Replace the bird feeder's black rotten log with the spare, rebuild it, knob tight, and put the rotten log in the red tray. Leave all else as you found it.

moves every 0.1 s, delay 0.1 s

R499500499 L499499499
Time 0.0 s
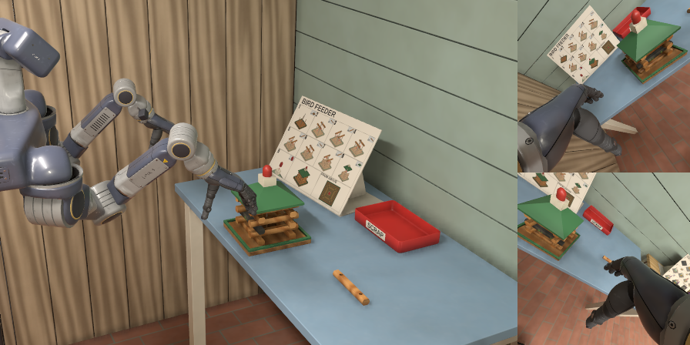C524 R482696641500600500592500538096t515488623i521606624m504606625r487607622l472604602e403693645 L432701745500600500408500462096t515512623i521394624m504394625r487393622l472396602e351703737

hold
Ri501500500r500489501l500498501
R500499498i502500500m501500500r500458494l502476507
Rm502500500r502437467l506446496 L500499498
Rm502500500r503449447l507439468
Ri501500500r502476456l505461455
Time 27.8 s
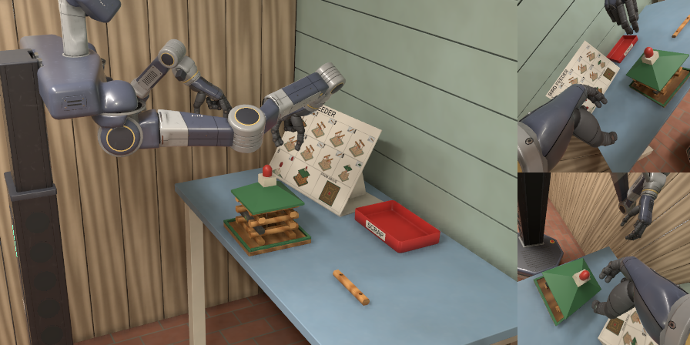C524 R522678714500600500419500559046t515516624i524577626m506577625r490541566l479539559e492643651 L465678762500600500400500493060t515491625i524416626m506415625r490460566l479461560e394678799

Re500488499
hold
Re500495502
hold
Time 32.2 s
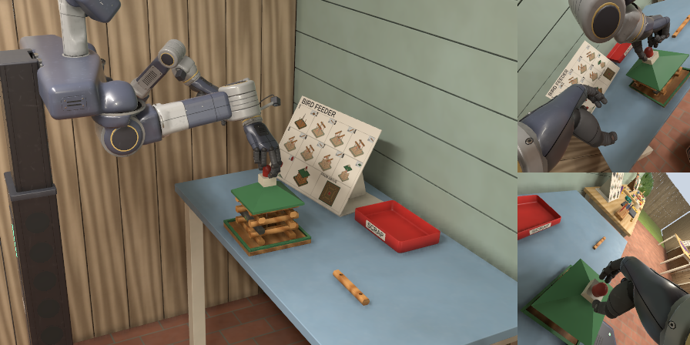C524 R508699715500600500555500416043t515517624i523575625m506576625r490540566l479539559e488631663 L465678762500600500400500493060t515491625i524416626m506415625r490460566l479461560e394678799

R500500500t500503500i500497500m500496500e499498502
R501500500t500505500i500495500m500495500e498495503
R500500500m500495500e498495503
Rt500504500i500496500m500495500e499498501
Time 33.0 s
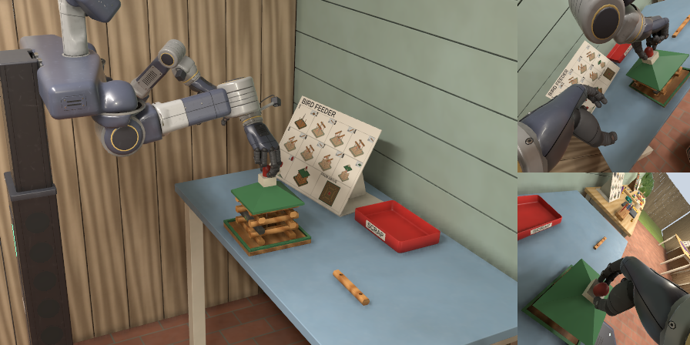C524 R508699716500600500555500417026t515525624i523567625m506566626r490540566l479539559e488629664 L465678762500600500400500493060t515491625i524416626m506415625r490460566l479461560e394678799

Rt500504500i500496500m500495500
Rt500504500i500495500m500500499
Rt500503499i500498499m500497498
R499499499500497500500t501513497i499495498m500492497r500500498l500500498
R499499499500484500500t501518494i499492497m500490496r500500497e501492492
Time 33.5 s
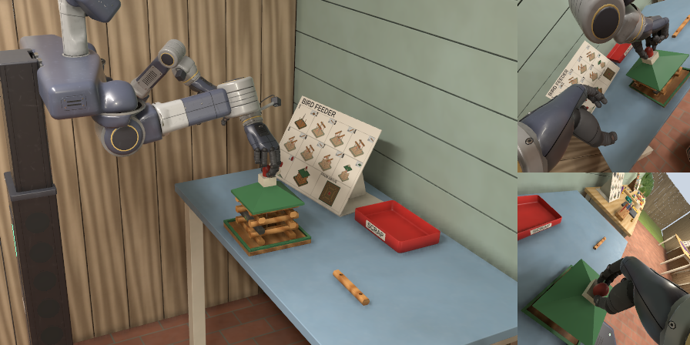C524 R508699716500600500555500417022t515527625i524564626m506564625r490540566l479539559e488629664 L465678762500600500400500493060t515491625i524416626m506415625r490460566l479461560e394678799

R500499499501468500500t501517495l501500497e502484482
R500499499501456500500i499492498m499490497r500500497
R500499499500450500500r500500497l501500498
R500499499500449500500t501519494i498491498m500489496l500500498
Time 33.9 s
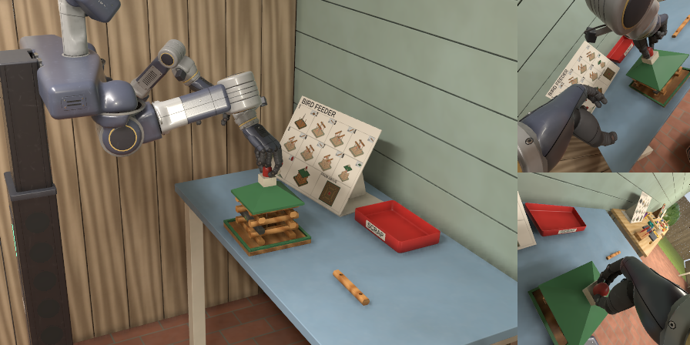C524 R508699716500600500590500456019t516529624i524563625m506563625r490540562l479539556e489622652 L464678762500600500400500493060t515491625i524416626m506415625r490460566l479461560e394678799

R499499499501449500500t501522493i498491497m500489495r500500497l500500498e502493452
R499499499501448500500t501525491i498490496m500488494l500500498
R499499499500448500500r500500497l500501498e496498452
R499499499500454500500m500488495l500501498
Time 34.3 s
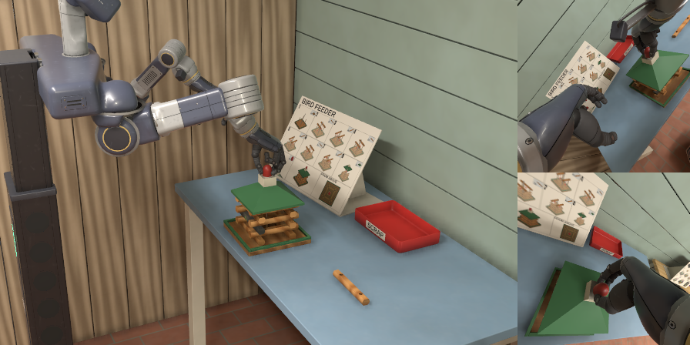C524 R508699716500600500597500523019t516529624i524562625m506562625r491540560l479539554e490621636 L465678762500600500400500493060t515491625i524416626m506415625r490460566l479461560e394678799

R499499499501459500500r499501498l500501498e495504467
R499500499501462501500
R499499499501466501500
R500499499501469500500t500523492i498488497r500501499l500501499
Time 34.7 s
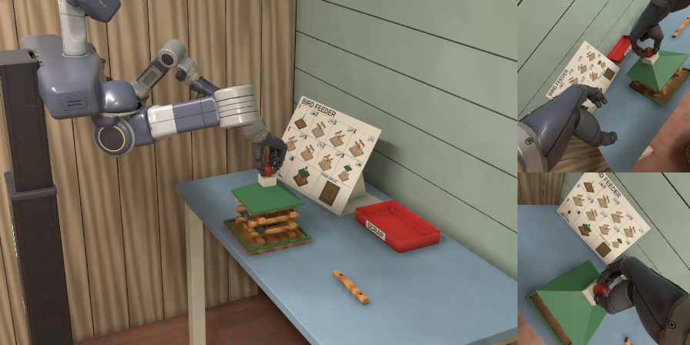C524 R508699716500600499563500578018t517530624i524563625m506563625r490541557l479541552e488621621 L465678762500600500400500493060t515491625i524416626m506415625r490460566l479461560e394678799

R500499499501469500500
R500499499500468500500t499521493i498490497m500489495r500501499e504547491
R500499499500466501500t499523492i498488496m500487495r500502499
R500499499500463501500
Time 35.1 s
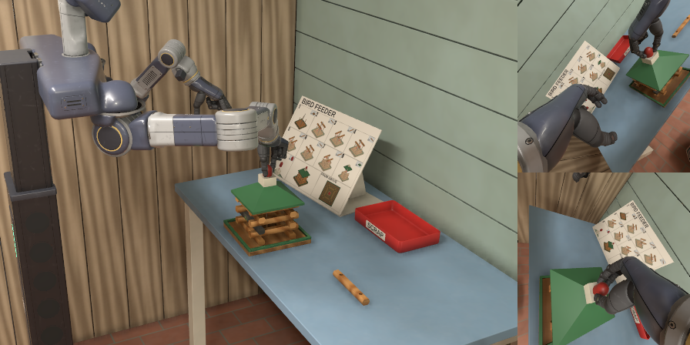C524 R508699716501600500514500599018t517529624i524563625m506563625r490542556l478542551e489640614 L465678762500600500400500493060t515491625i524416626m506415625r490460566l479461560e394678799

R500499499499457500500e507526523
R499500499499452500500
R499500500499449500500e509510546
R499500500499449501500
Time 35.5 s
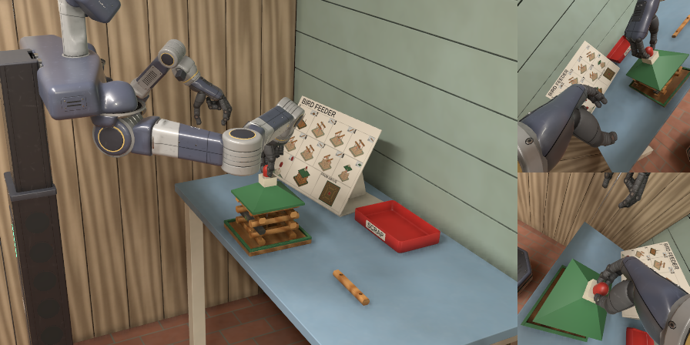C524 R508699716501600500459500591018t517529624i524563625m506562626r490543556l478542551e491648622 L465678762500600500400500493060t515491625i524416626m506415625r490460566l479461560e394678799

R499500500499452501500
R499499499499459500500e501494550
R499499499499475500500
R499499500499491500500
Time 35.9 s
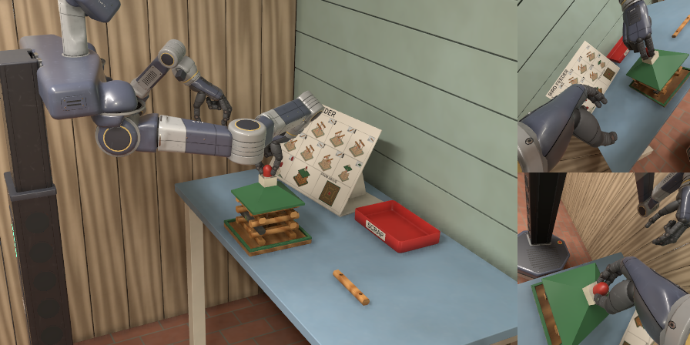C524 R508699716500600501410500543018t516529624i524563625m506563626r490543556l478542551e493648643 L465678762500600500400500493060t515491625i524416626m506415625r490460566l479461560e394678799

R498499499499498500500
hold
Rt498521493i498490496m500489495
Rt498516495i498493497m500491496
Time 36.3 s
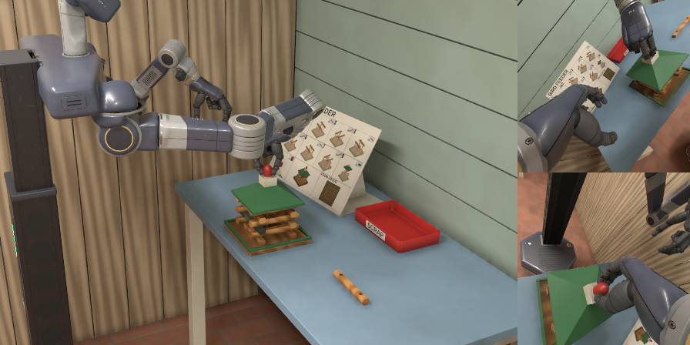C524 R508699716500600500406500535018t516529624i524562625m506562626r490543556l478542551e493648646 L465678762500600500400500493060t515491625i524416626m506415625r490460566l479461560e394678799

Rt499509498i499496499m500495498
R499500500t500501500i500499500m500499500
Rt501499500i500501500m500501500
Rt500498500i500503500m500502500
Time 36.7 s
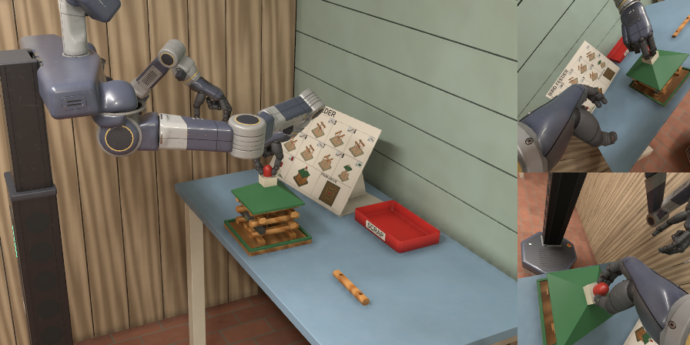C524 R508699716500600500406500535021t516527625i525563625m506563626r490543556l478542551e493647647 L465678762500600500400500493060t515491625i524416626m506415625r490460566l479461560e394678799

R499500499t500497500i500504500m500504500
Rt500495500i500507500m500508500r500499502l500499501
Rt499496500r500498504l500499504
Rt499498500m500504500r500497505l500499503
